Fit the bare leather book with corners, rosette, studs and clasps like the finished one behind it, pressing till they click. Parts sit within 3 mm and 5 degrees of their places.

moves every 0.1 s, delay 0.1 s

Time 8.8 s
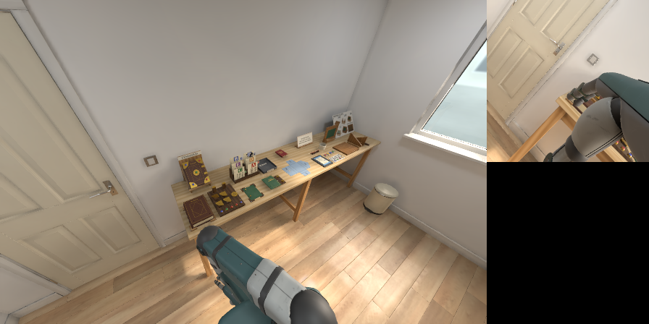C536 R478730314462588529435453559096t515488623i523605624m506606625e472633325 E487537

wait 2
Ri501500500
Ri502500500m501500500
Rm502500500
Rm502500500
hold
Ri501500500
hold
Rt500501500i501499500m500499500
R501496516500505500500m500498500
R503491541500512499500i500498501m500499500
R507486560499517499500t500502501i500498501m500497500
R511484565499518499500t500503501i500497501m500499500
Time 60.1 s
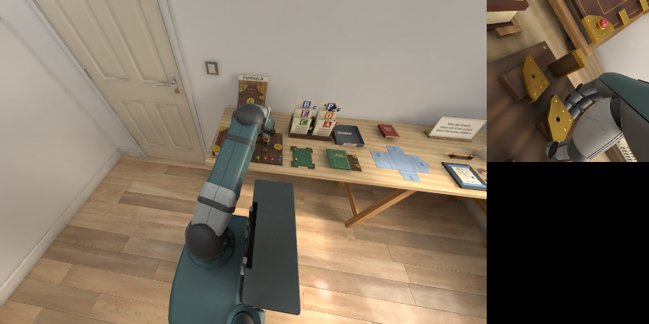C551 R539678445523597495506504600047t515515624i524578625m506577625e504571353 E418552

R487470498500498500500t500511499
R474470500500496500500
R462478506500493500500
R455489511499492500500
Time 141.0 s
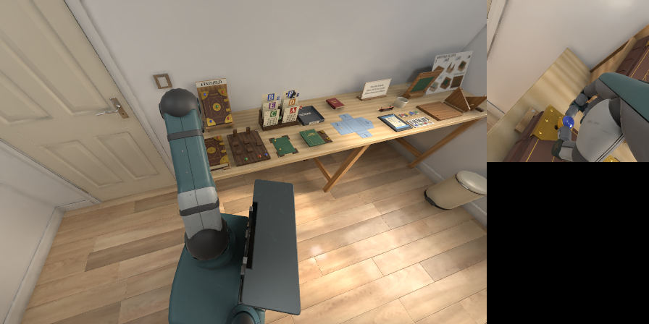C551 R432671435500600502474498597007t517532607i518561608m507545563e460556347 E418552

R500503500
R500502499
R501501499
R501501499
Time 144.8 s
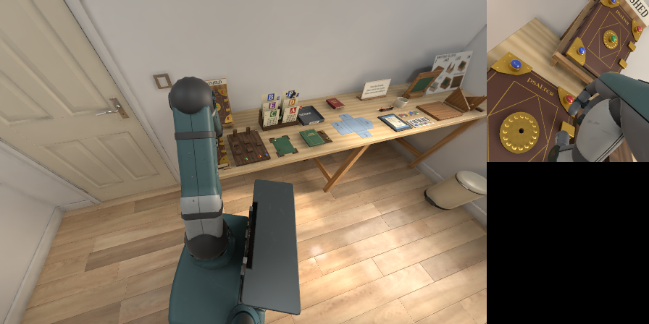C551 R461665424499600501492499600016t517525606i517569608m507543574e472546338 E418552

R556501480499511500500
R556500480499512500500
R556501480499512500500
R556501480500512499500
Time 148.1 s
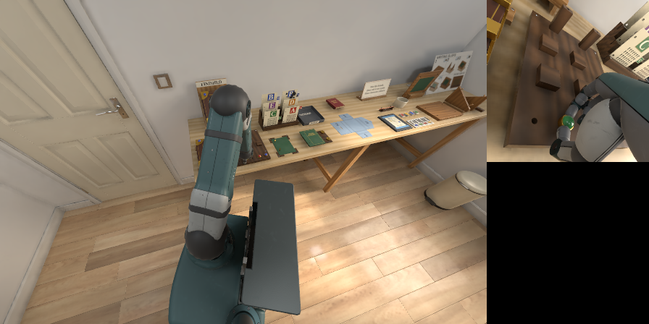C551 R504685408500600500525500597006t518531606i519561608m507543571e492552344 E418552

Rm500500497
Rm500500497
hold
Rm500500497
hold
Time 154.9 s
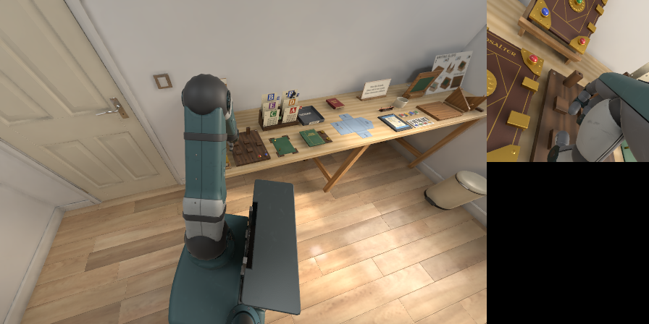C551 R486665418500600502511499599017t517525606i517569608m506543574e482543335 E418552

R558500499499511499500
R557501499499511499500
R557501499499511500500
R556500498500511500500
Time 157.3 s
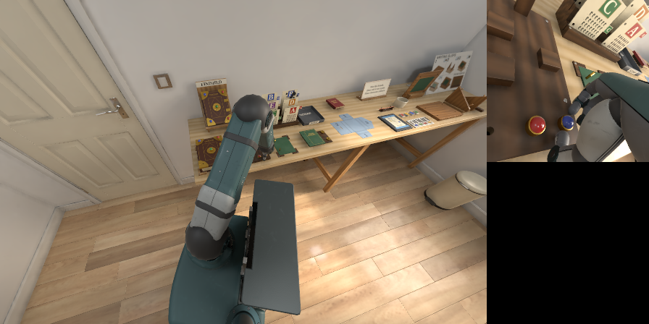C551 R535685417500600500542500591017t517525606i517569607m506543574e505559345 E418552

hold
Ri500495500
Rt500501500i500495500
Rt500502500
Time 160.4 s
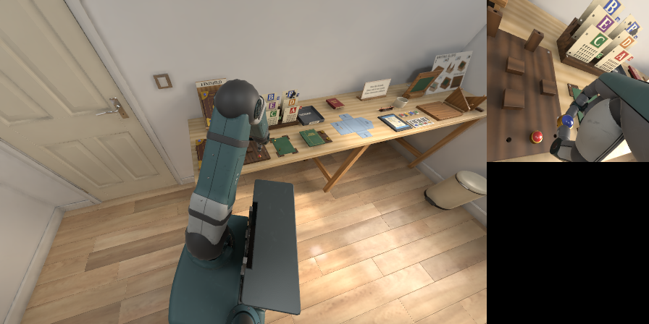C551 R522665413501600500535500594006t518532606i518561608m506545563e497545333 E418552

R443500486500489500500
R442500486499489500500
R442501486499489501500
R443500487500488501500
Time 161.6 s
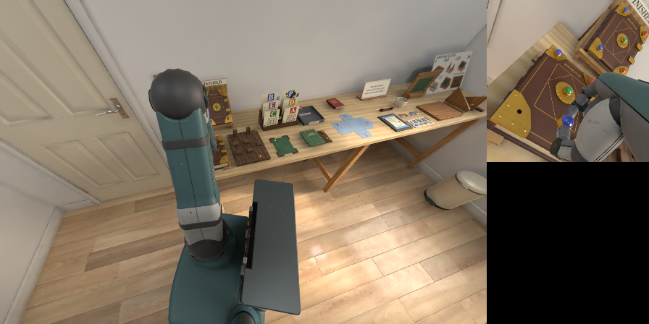C551 R455665395501600500483500599006t518532606i518561608m506545563e471536324 E418552

R470511493500493501500
hold
R494502499
hold
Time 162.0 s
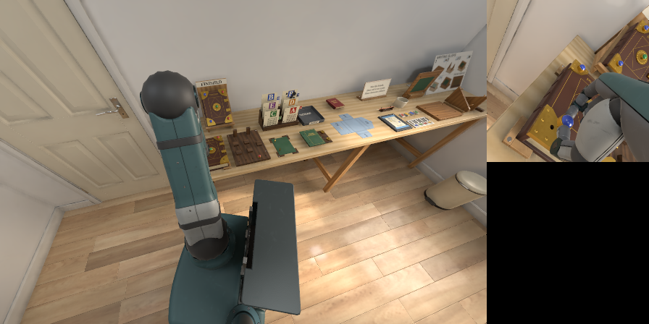C551 R445668393500600500475500597006t518532606i518561608m506545563e466538326 E418552

hold
hold
R500504501502500501500t500511495i503487492
R500507501505500501500t501517491i504481488
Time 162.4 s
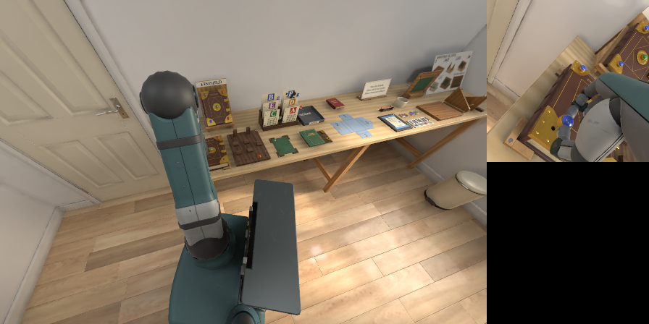C551 R444668393500600500475500597006t518532606i518561608m506545563e465538326 E418552

R500508500504500501500t501519489i504480486
R500506500t502520489i503479486
R500504500
R500503500
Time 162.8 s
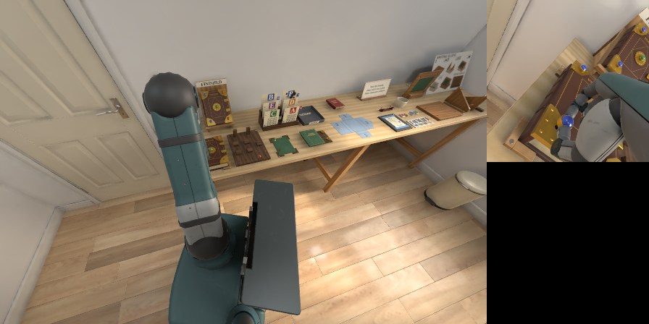C551 R444671393499600505475495597006t518532607i518561608m506545563e465539329 E418552

R500503500
R500504500
R500504501
R501505501
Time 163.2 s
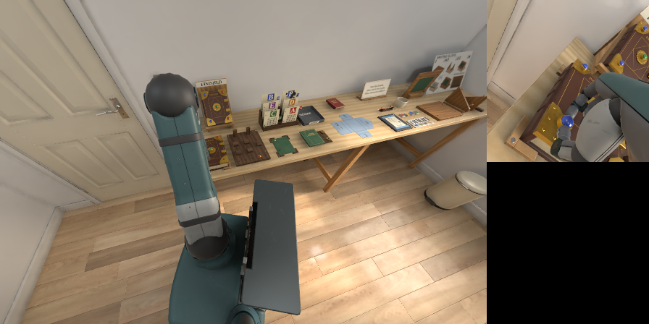C551 R444673393499600505475495597006t518532607i518561608m506545563e464540330 E418552

hold
R500501501
hold
hold
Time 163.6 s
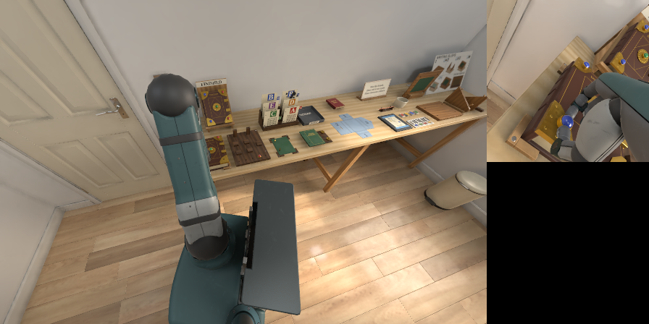C551 R445674393499600505475495597006t518531607i518561608m506545563e464541331 E418552

R500503501t503524485i506476482
R500506501t503525485
R500508501i506475481
R500510501
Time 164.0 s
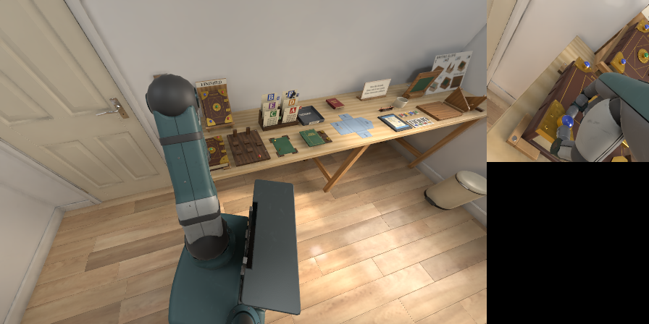C551 R444674394499600505475495597006t518532606i518561608m506545563e464542332 E418552

R500513501t503525485i506475483
R500514501
R500514501
hold
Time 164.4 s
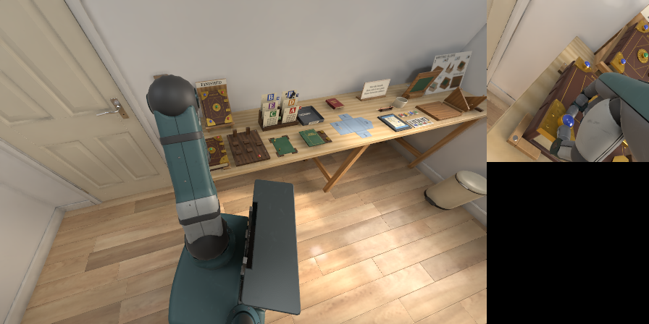C551 R444675394498600506475494597006t518532606i518561608m506545563e463542334 E418552

hold
R500508501t501513494i503486493
R500502501t501500500i500499500
R500500501t500498500i500502500
R500499501t500495501i499504500
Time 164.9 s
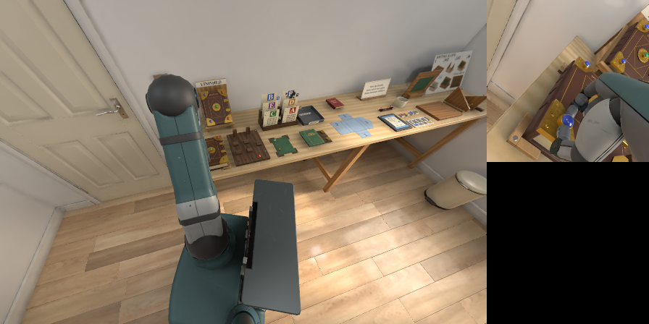C551 R444675393498600505475495597006t518531606i519561608m506545563e464542332 E418552

Rt499492501i499509499m500499503
Rt499492501i499507499m500500506
Rt499497500m500500506
R500500500t499501499i499501500m500500506
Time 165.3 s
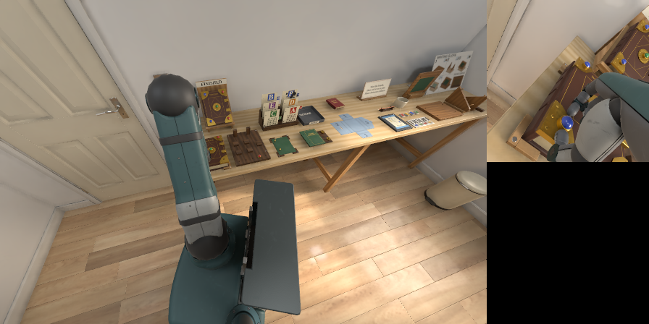C551 R444674393499600505475495597017t518524607i517569608m506544565e464541332 E418552

R501497500m500500505
R507482502500502500500i500499500m500499505
R516468504500504500500m500500503
R531473508499508500500
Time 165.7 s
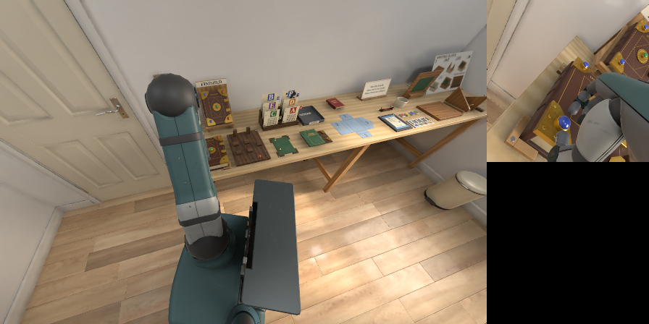C551 R446672393499600505476495597017t517525606i517570608m506544573e465540329 E418552

R545489511499512500500
R553500515499513500500
R555501515499513499500
R556500513499513499500
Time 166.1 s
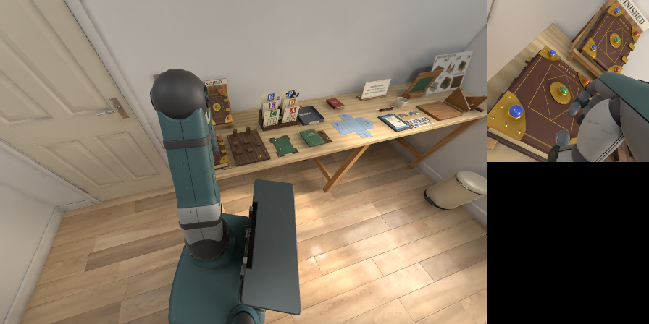C551 R461665398499600504491496599016t517525606i517569608m506544574e472536325 E418552

R556500513499513500500
R556501514499513500500
R557501514499512500500
R556500513499512500500
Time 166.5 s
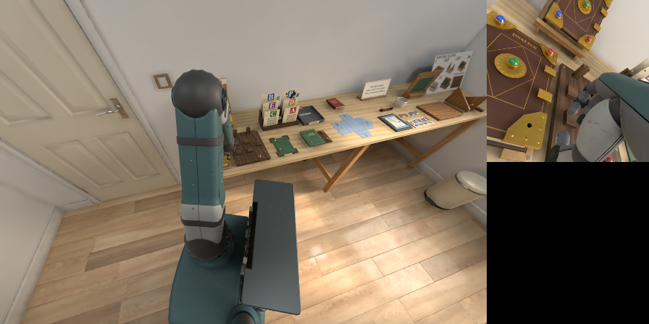C551 R483665404500600502509498600016t517525606i517569608m506544574e480538328 E418552

R556500513499511500500
R556500513499511499500
R555501513500510500500
R553503513500510500500
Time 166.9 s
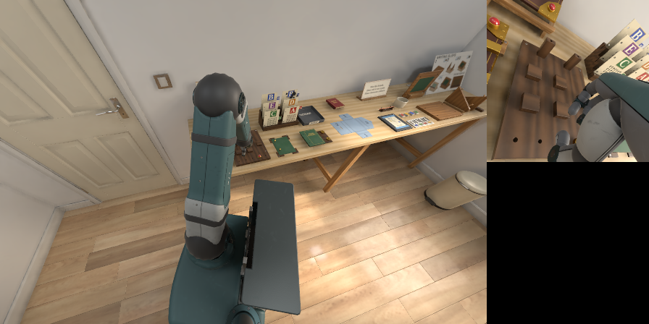C551 R502665409500600500524500597016t517525606i517569608m506544574e489541331 E418552

R548508511499508500500
R533516507499505500500
R517524503
R505528500501501499500
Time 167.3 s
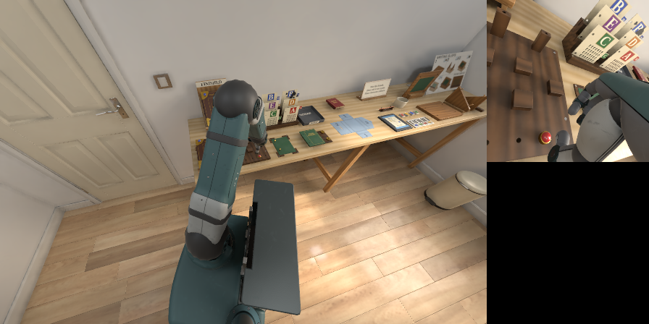C551 R523668414499600499536501593016t517525606i517569608m506544574e496546335 E418552

R502526499
R501517499
hold
hold
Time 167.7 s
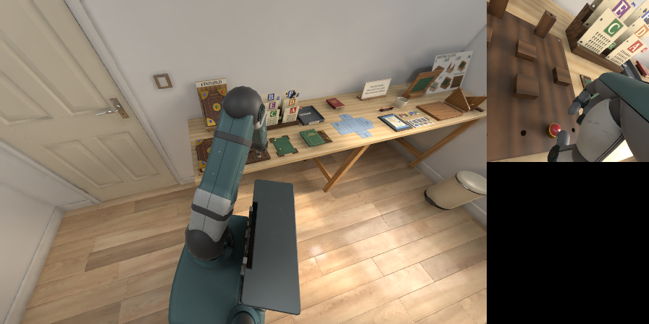C551 R524678414500600500537500593016t517525606i517569608m506544574e499552341 E418552

hold
hold
R499508499
R499515498
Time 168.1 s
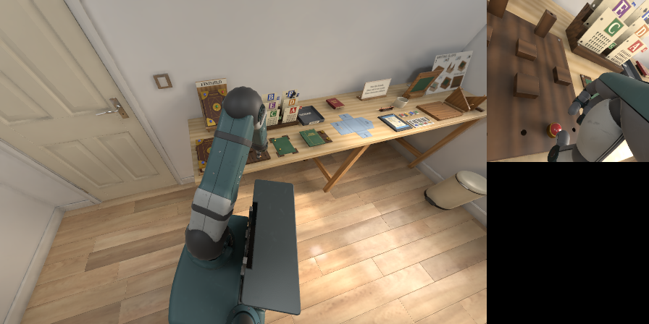C551 R525679414500600500537500593016t517525606i517569608m506544574e499552341 E418552

R499517499
R500514500
R500508500
hold
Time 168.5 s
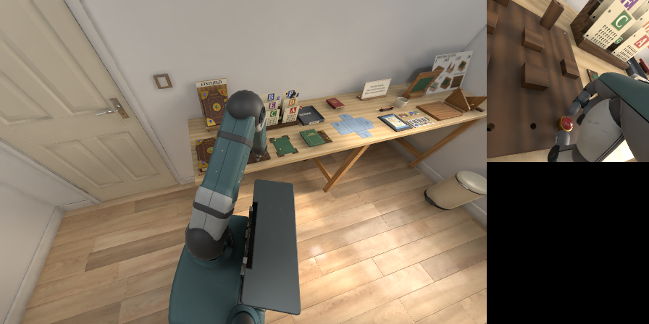C551 R524685414500600500537500593016t517525606i517569608m506544574e501556344 E418552

hold
Rt501504500i501495500
hold
hold
Rt500503500i500495500
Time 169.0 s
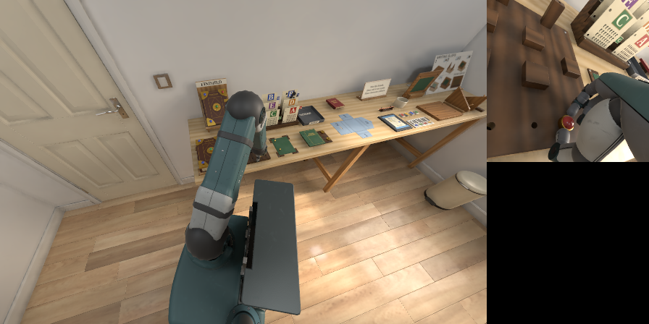C551 R524685414500600500537500593011t517528606i518565608m506544574e501556344 E418552

Ri500495500
Ri500495500
Rt500499500i500499500
Rt501503498i501496497m500500498
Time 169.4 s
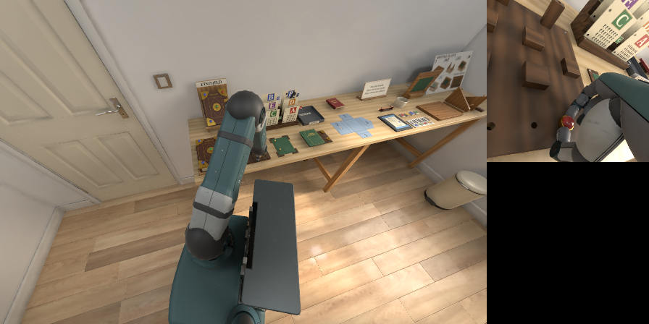C551 R524685414500600500537500593008t517530606i518561608m506544574e501556344 E418552

Rt501507497i502493496m500500497
Rt501509496i502492495m500500497
Rt500509497i501490496m500500497
Rt500509496m500500497
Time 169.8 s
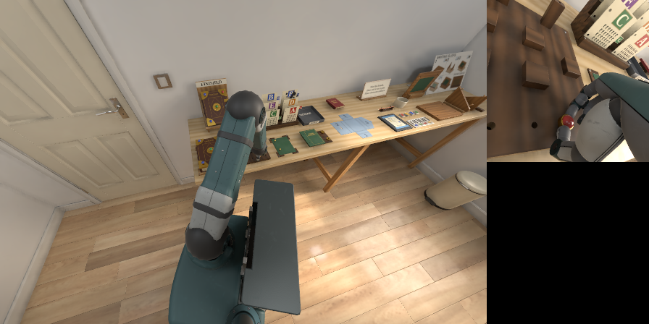C551 R524685414500600500537500593006t518531606i519561607m506544571e501556344 E418552

Rm500500497
Rm500500497
hold
R500500500i502489495m500500497
R500495500
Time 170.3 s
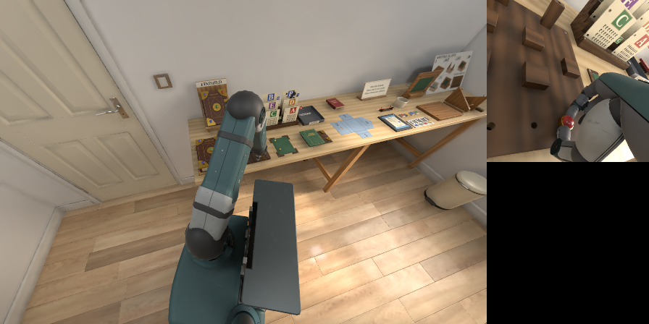C551 R524685414500600500537500593006t518531606i518561608m506544567e501556344 E418552

R500489500m500500497
R500478500
R499469500500499500500
R494460499i502489494m500501499
